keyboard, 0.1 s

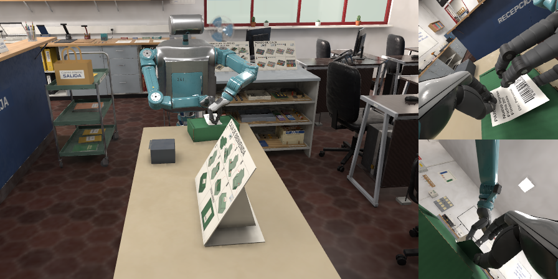R 9 592 1797, 8 45 -89, 21 -88 -42, 44, tips 16 13 124, 21 73 125, 4 73 125. L 27 624 1724, -3 100 9, 87 -2 49, 0, tips 14 -41 122, 23 -49 125, 3 -48 123. Base. Camera 715, 0 39 92, 100 0 0

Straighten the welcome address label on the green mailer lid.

R> a1 w5 x5 thumb 0 2 0
